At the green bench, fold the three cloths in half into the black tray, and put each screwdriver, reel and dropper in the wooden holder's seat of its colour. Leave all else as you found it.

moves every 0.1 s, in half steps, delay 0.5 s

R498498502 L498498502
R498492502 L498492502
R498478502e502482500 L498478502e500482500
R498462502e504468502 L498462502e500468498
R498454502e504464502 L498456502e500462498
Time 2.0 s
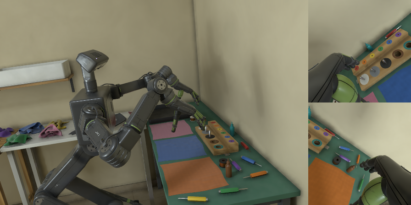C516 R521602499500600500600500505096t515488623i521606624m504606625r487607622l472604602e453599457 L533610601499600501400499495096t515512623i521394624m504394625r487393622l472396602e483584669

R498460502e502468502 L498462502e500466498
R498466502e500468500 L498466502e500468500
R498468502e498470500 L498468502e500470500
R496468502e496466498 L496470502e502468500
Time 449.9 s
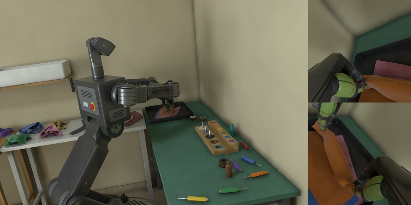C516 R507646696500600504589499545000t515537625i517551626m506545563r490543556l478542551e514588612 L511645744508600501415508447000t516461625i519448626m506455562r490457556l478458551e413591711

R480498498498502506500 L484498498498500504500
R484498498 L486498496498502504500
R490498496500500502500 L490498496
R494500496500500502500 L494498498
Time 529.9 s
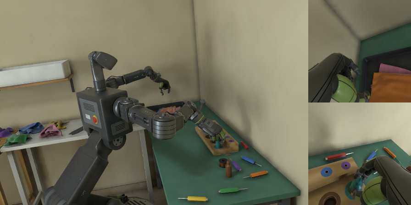C516 R563645552523594525574500433020t516529624i524564625m506564625r490543555l478542551e498594489 L506625740505600499416504446025t515481624i515425625m506457574r490460566l479461560e409591714

hold
hold
hold
hold
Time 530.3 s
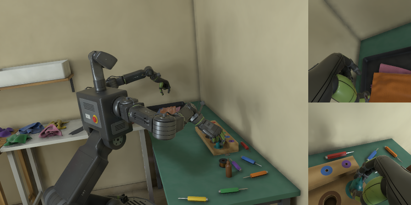C516 R563647552523594525574499433020t517529624i524564625m506564625r490543555l478542551e498594489 L506625740505600499416504446025t515481624i515425625m506457574r490460566l479461560e409591714

hold
Rt500506498i499496499m500497499
Rt500502500i500499500m500499500
Rt500499500i500501500m500501500
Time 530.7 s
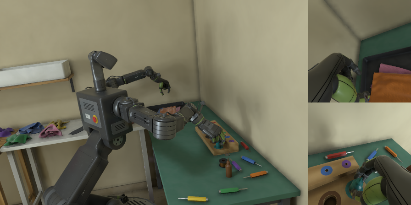C516 R563647552523594525574500433020t516529624i524564625m506564625r490543555l478542551e498594489 L506625740505600499416503446025t515481624i515425625m506457574r490460566l479461560e409591714

Rt500497500i500503500m500503500
Rt500495500i500505500m500505500
Rt500491500i500509500m500510500r500498504l500498504
Rt499493500i500507500m500508500r500499503l500499503
Rt499496500m500504500r500498506l501498505
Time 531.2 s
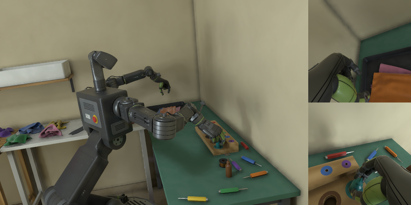C516 R563647552523594525574500433021t516529624i524564625m506564625r490543555l478542551e498594489 L506625740505600499416503446025t515481624i515425625m506457574r490460566l479461560e409591714

Rl500500503
Rr500500502l500500503
Rr500500502l500500502
Rr500500502
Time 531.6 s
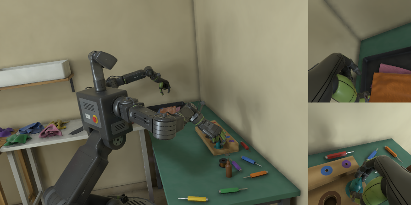C516 R563647552523594525574500433032t516523625i524570625m506570625r490543556l478541552e498594489 L506625740505600499416503446025t515481624i515425625m506457574r490460566l479461560e409591714

Rl500500501
Rr500500502l500500501
hold
Rr500500502
